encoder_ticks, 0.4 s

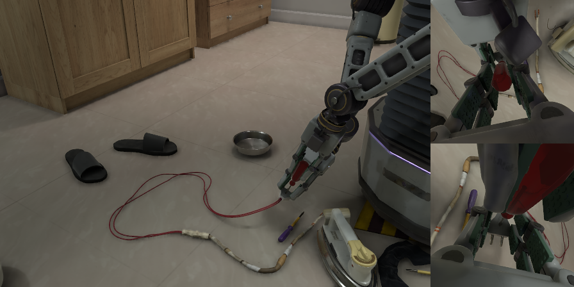R joints 6 21 -56 54 105 29 -83, 481 -207 105, 80 3 -59, 30 -88 37, 33. L joints 56 -11 -129 46 72 -25 -73, 472 -174 189, 18 -32 -93, -40 84 -37, 25. Torso joints 17. Camera 1084 489 756, -41 -77 -49, -88 48 -2
2112,2286,1414,2665,3242,2375,1103,33,2685,1917,581,2570,2867,1765,1220,25,17

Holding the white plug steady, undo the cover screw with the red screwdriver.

2113,2285,1413,2663,3239,2376,1107,1,2652,1930,646,2549,2839,1746,1102,0,18
